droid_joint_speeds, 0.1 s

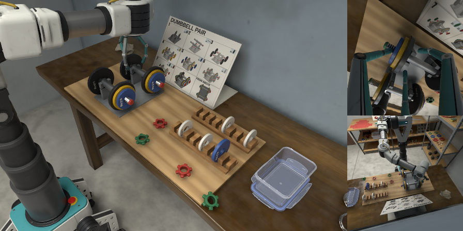R joints 83 8 -96 60 -94 80 -38, 598 67 121, 0 0 -100, 0 -100 0, 85, tips 0 -49 199, 42 24 200, -42 25 200. Torso joints 399. Base. Camera -70 -881 797, 53 53 -66, 71 -71 0

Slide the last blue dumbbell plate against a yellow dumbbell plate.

[0.15, 0.04, 0.06, 0.10, 0.07, 0.14, 0.04, 0.52, 0.000, 0.000, 0.000, 0.000, 0.000, 0.000, 0.000, 0.000, 0.000, 0.000, 0.000, 0.000, 0.00]
